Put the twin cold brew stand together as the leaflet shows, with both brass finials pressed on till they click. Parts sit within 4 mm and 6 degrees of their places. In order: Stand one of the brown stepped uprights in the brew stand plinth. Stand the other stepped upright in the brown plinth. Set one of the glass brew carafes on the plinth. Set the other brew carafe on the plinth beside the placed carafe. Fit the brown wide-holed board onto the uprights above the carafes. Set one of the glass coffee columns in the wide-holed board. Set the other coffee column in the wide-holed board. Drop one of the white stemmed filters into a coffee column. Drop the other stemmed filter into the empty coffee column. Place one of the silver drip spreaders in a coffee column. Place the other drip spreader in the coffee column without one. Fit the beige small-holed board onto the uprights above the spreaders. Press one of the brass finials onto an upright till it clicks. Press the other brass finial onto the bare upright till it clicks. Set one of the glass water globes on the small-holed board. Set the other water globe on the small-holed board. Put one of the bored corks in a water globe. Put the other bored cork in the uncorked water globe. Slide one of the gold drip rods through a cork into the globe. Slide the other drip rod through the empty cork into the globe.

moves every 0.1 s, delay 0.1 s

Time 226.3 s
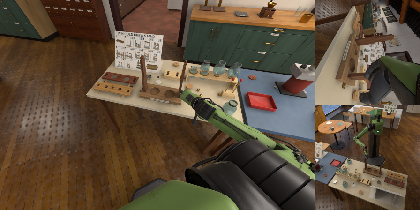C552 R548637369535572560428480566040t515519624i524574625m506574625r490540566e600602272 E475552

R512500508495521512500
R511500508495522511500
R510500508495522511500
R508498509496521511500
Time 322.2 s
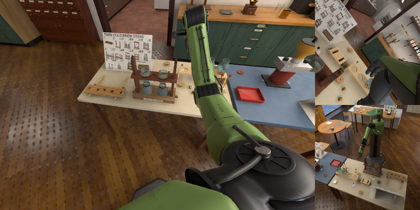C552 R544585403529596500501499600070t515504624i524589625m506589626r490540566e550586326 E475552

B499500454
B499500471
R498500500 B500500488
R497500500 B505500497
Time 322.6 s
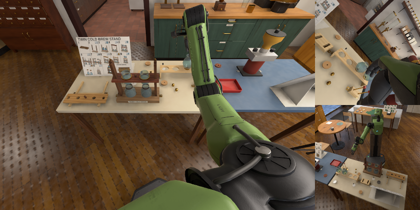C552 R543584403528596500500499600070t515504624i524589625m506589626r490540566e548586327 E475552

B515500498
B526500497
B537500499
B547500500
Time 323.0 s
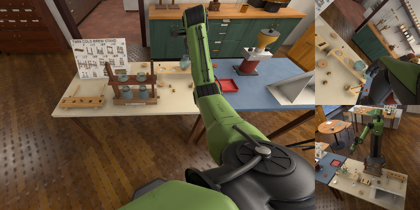C552 R543584403528596501500499600070t515504624i524589625m506589626r490540566e547586330 E475552

B555501497
B561501495
B565501491
B569501488
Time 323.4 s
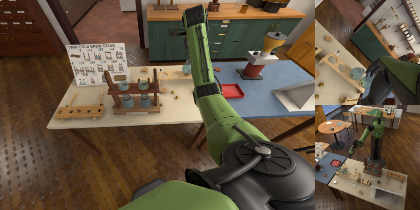C552 R543584403528596501500499600070t515504624i524589625m506589626r490540566e547586330 E475552

B570501486
B569501485
B565501485
R500499499500500500500 B561501485
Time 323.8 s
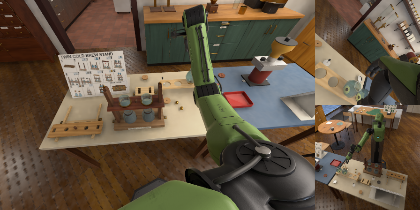C552 R543585403528596500500499600070t515504624i524589625m506589626r490540566e547586329 E475552

B555500485
B548500486
B539501489
R501499498 B529501493
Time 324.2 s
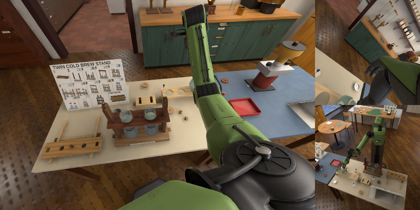C552 R543585403528596500500500600070t515504624i524589625m506589626r490540566e547586328 E475552

B517501493
hold
hold
hold
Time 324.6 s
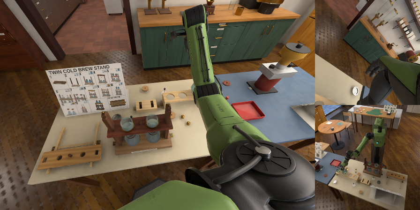C552 R543585403528596500500500600070t515504624i524589625m506589626r490540566e548586326 E475552

hold
hold
hold
hold
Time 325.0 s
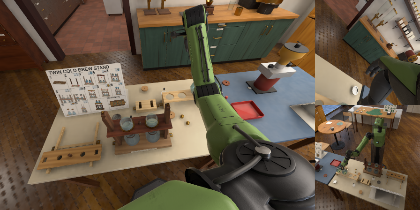C552 R543585403528596500500500600070t515504624i524589625m506589626r490540566e548586327 E475552

R499501500t500502500i500499500m500499500 B500500500
R494509504500500501500t500510500i500491500m500491500
R489520508500500503500t500513500i500488500m500488500
R482533512501501504500t500512500i500488500m500488500
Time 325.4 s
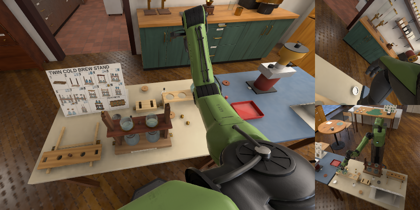C552 R541587404527596501500499600060t515509624i524584626m506585626r490540566e546587326 E475552

R477543514501501506500t500510500i500488500m500487500
R474549514501501507500t500509500i500495500m500494500
R473552512501501507500t500507500i500494500m500494500
R472553509501501507500t500503500
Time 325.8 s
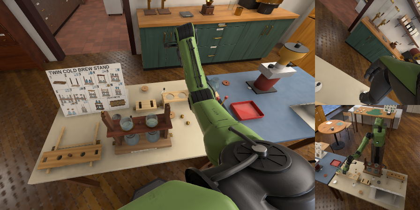C552 R532605410519598501502499600034t515522624i524572626m506572626r490540566e541594323 E475552

R472554506500501508500t500499500i500498500
R472554502500501508500t500505499i499496499m500496499r500500499
R473554499500501507500t500502499i500498499m500498499
R476552497500501507500t501507499i499496500m500496499r500501498
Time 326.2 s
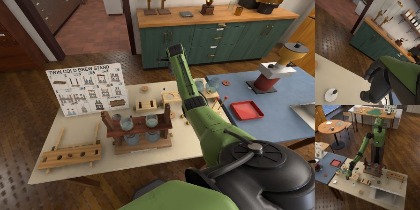C552 R520628411508600500503500600027t515526624i524567625m506567625r490540566e536601318 E475552

R479548496500501506500t500499500i500502500m500501500r500500501
R485537496500501505500t500498501r500500501
R491526496
R497513498
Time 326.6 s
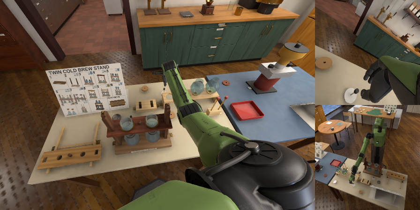C552 R512646410500600499505501600027t515526624i523568625m506567625r490540566e533605315 E475552

hold
hold
hold
R499508500503498500500
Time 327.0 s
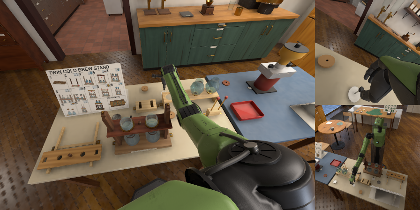C552 R512649410500600500505500600028t515525624i524569625m506568625r490540566e533605315 E475552

R499516499505497500500
R500518498504497500500
R500513499503498500500
R500508500
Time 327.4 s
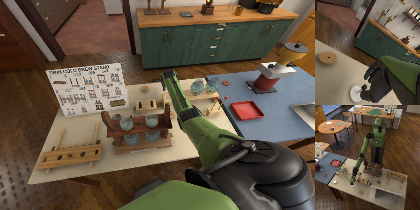C552 R512655409500600505501495600028t515525624i524569625m506568625r490540566e534609312 E475552

R500503500501499500500
hold
hold
Rt501508500i498497500m498496501
Rt500507501
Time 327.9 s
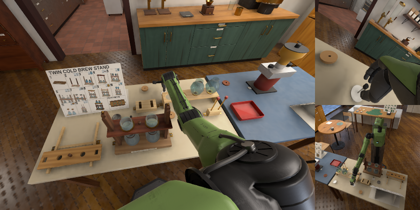C552 R512656410500600506500494600026t515527625i523568625m506567625r490540566e534609312 E475552

Rt500507500i499497500
Rt500506499i500497500m499496500
Rt501505499i500497500
Ri499497500m500496500
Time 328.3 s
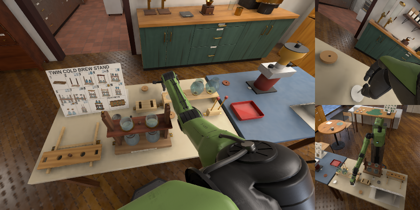C552 R512656410500600506500494600014t516534624i522564625m504563626r490540566e534609312 E475552

Ri499497500m500496500
Ri500497500m500496500
Ri500497500m500496499
Ri500497500m500496499
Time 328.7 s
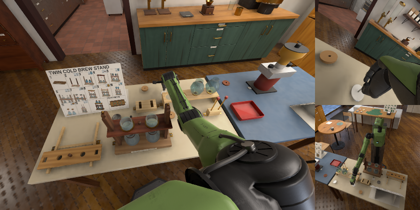C552 R512656410500600506500494600008t516536624i521561625m504558626r490540566e534609312 E475552

Rt499501500i500497500
Ri500497500m501496499
Rt499503500i500497500m501496499
Rt499504500i499497500m501496499
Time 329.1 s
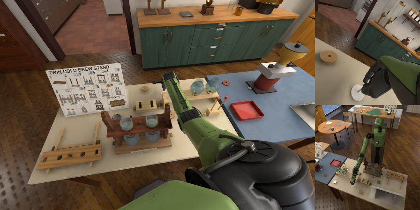C552 R512656410500600506500494600007t516535625i521558625m504555625r490540566e534609312 E475552

R500499500t499506499i499497500m501496499
R500494500t499507498i499496499
R500488500500501500500m500495498
R500484500t498505498i500495498m499496497
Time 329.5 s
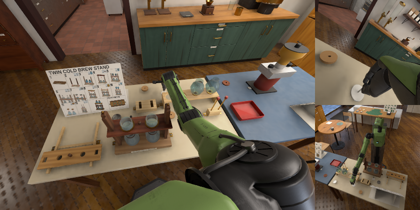C552 R512654410500600506500494600006t515536625i521558626m505555626r490540566e534609312 E475552

R499485500500501500500
R499490500
R500496500
hold
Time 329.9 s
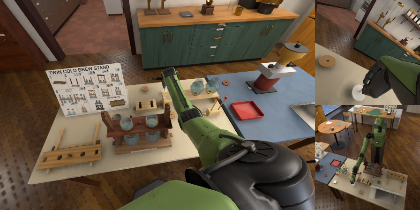C552 R512649410500600506502494600005t514535625i521556625m504554625r490540566e535608312 E475552

hold
R502488501500501500500
R504475501500503500500
R508460502500505501500
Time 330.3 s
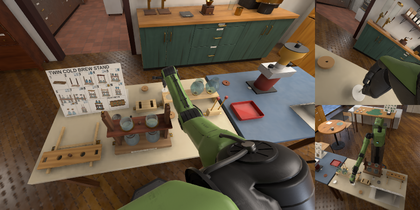C552 R513644410500600506503494600005t514535625i521556625m504554625r490540566e535608313 E475552

R512451500499507501500
R515443498498509501500t500503499i500501501m501501501
R516442495498510501500t500505498i500502500
R518442491498510501500t501507497i500502500m501501501
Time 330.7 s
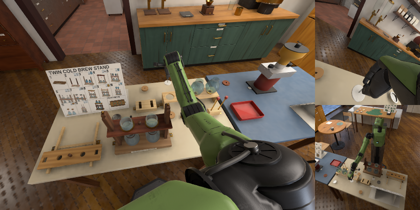C552 R518622409499600505516496599007t514535625i521558626m504556626r490540566e538602317 E475552

R518443487498510501500t501508497m501499500
R518447485499510502500t501508498i500499500m500497499
R516453483499510502500t501507499i500496499m499494497
R513463485498508501500
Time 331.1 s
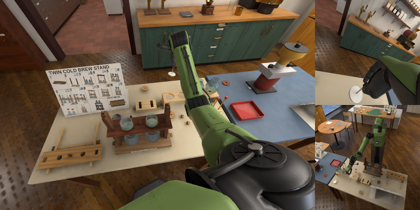C552 R525600403497600504530497595005t515538624i521560626m504557627r490540566e542596322 E475552

R509475489498505501500
R505488494
R502496498500501500500
hold
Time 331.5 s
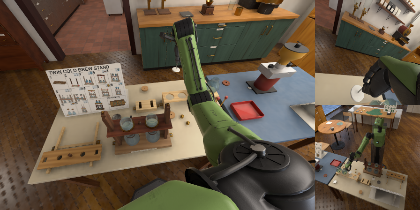C552 R528593400496600503534499594004t515538624i522559626m503555625r490540566e543593324 E475552

hold
hold
B494500505
B485500513
B473499522
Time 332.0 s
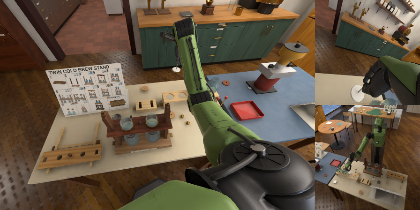C552 R528594400496600503535499594004t515538624i522559626m503555625r490540566e543593322 E475552

R500497497 B463499531
R499498497 B454498539
B446498546
R499500499 B439497551
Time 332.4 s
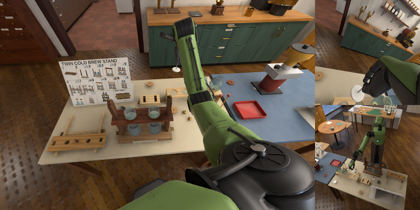C552 R528593400496600503534499594004t515538624i522559626m503555625r490540566e542593321 E475552

B434497554
B431496556
B431496556
B432496555
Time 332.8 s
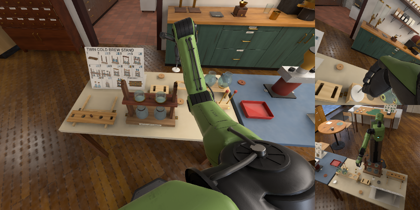C552 R528593400496600503534499594004t515538624i522559626m503555625r490540566e542593321 E475552

B435497552
B439497549
R500500501500500500500 B446497544
B454498538
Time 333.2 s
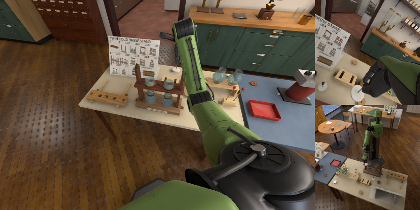C552 R528593400496600503534499594004t515538624i522559626m503555625r490540566e542593322 E475552

R499501502 B463499528
B473499520
R501501501 B485499513
hold
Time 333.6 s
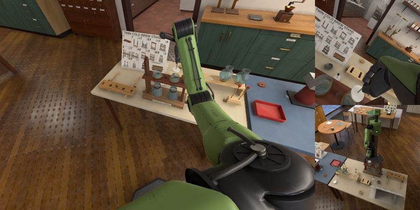C552 R527593400496600503534499594004t515538624i522559626m503555625r490540566e542593324 E475552

hold
hold
hold
hold
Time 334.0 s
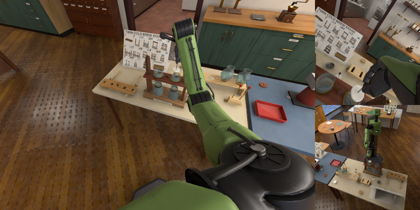C552 R528594400496600503534499594004t515538624i522559626m503555625r490540566e543593323 E475552

R500505496500501500500 B500500500
R501511495
R502515495500502500500
R501513497
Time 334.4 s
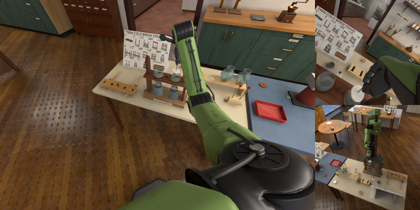C552 R528596399496600503536499593004t515538624i522559626m503555625r490540566e544596321 E475552

R500509499
hold
hold
hold
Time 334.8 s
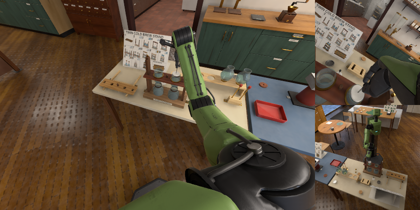C552 R528599398496600503537499593004t515538624i522559626m503555625r490540566e544597321 E475552

R500500499500498499500
R500502500501497498500
R500505500501497498500
R500506500
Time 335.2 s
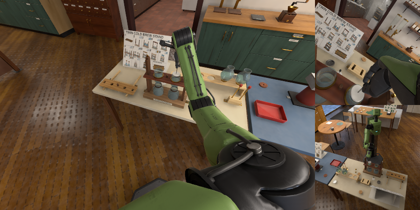C552 R528600398498600504533497594004t515538624i522559626m503555625r490540566e545598320 E475552

R500507500
R500507500
hold
hold
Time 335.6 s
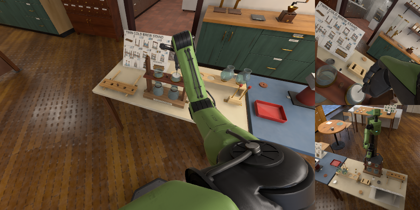C552 R528603398498600504533497594004t515538624i522559626m503555625r490540566e545600319 E475552

R499500500
hold
R500501500
R500507499
R500514499501500500500
R500519499
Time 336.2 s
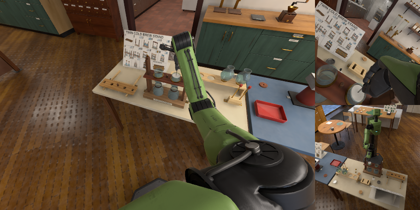C552 R528605398498600504533497594004t515538624i522559626m503555625r490540566e546601318 E475552

R500520500501501501500
R500519500
R500516500
R500511500
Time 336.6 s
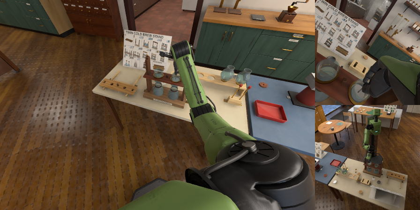C552 R528613398498600505534496594004t515538624i522559626m503555625r490540566e547605314 E475552

R500508499
R500504499501500500500
hold
hold
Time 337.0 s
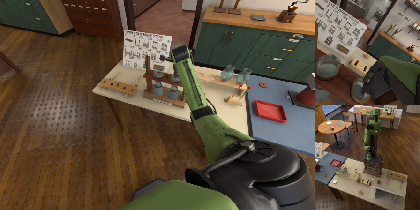C552 R529616398497600506534496594004t515538624i522559626m503555625r490540566e548606313 E475552

Rt499499500i500498500m501500500
Rt500499500i500499500m501500500
Ri500501500m500501500
Rt500499500i500503500m499502500
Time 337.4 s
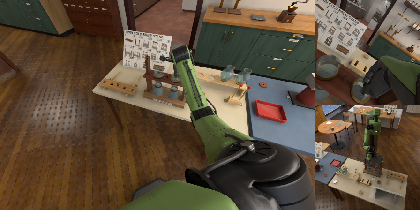C552 R529616398497600506534495594007t515536625i522559626m504555626r490540566e548606313 E475552

Rt500498500i499504500m499503500
Rt500497500i499504500m499504500
Ri500502500
Ri500499500m499504501
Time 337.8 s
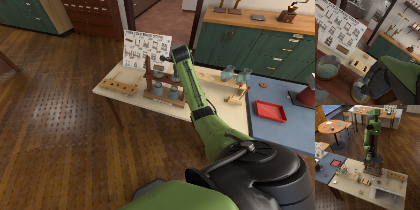C552 R529616398497600506534495594013t515533625i521564626m503558625r490540566e548606313 E475552

Ri500499500m499503501
Rm499503501
hold
Rm500503501
R500499501
R499491500m500503501
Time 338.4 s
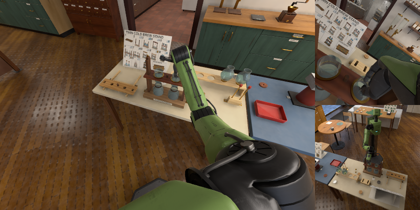C552 R529616398497600506534495594013t515533625i521563626m502559625r490540566e548606314 E475552

R497482497
R487480486500495499500t500499500i501500500m501501500
R475485471500490498500i502499500m502500500
R467494458500486498500i502499499m503500499
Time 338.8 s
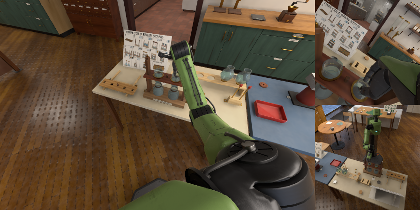C552 R522608390498600506525494597015t515532625i522562626m504562626r490540566e545606313 E475552

R468503450500485498500
R478514446498489499500
R492522446497496500500m501500500
R512529453496506501500
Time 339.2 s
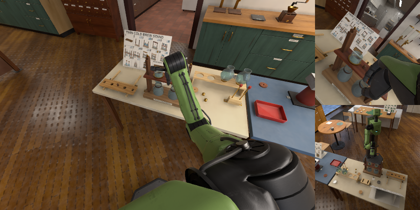C552 R515613371499600505513495599015t515532625i523562625m506562625r490540566e545617302 E475552

R530534462495516501500
R542534471495522501500
R547532477497525499500
R550527483499526498500
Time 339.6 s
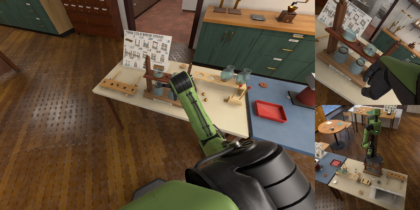C552 R531627357499600500540501592015t515532625i523562625m506562625r490540566e561621289 E475552

R552522486501526497500
R551517489503524496500
R547513491504522496500
R537508494503517496500
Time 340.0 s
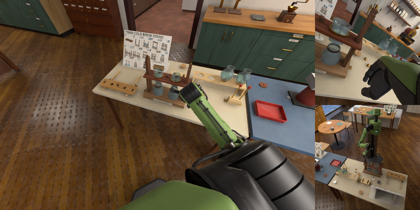C552 R551635353503600503569495572015t515532625i523562625m506562625r490540566e579616282 E475552

R525504496503512497500
R513501498
R505500499
hold
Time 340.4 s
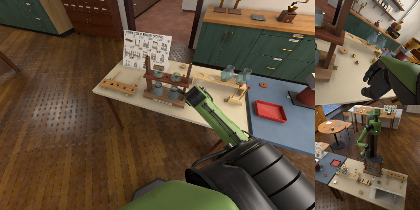C552 R559636352507600506576491564015t515532625i523562625m506562625r490540566e584613281 E475552

hold
B500500501
B500500508
B500500521
R499500501 B500500537
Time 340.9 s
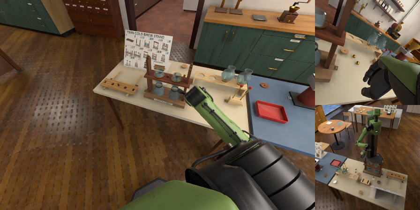C552 R558636352507600506576491564015t515532625i523562625m506562625r490540566e585613280 E475552

B500500551
B500500562
R499499500 B500500569
B500500573
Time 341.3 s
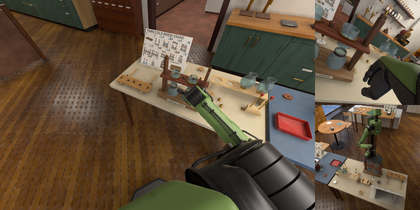C552 R558636352506600505576492564015t515532625i523562625m506562625r490540566e584614281 E475552

B500500574
B500500572
B500500566
B500500557
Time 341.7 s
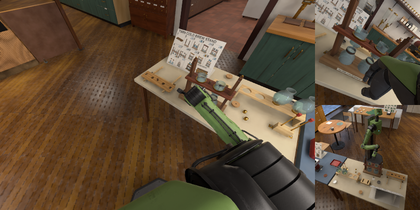C552 R558636352507600505576492564015t515532625i523562625m506562625r490540566e585614279 E475552

B500500545
B500500531
B500500515
R501500499 B502500504
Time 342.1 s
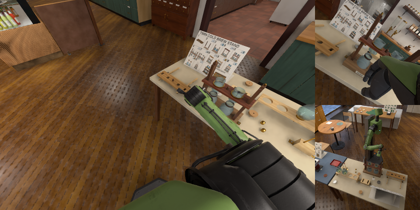C552 R558636352507600505576491564015t515532625i523562625m506562625r490540566e584614281 E475552

B507500499
B513500499
B519500500
B526500501
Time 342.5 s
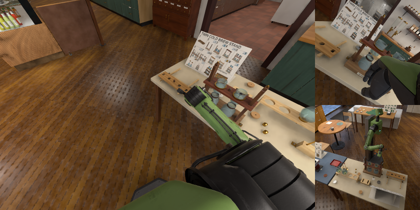C552 R558636352507600506576491564015t515532625i523562625m506562625r490540566e584613281 E475552

B532500501
B537500501
B542500501
B548500501
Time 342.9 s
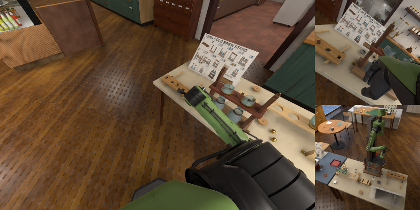C552 R558636352507600506576491564015t515532625i523562625m506562625r490540566e584614281 E475552

B553500501
B557500501
B561500501
B565500501
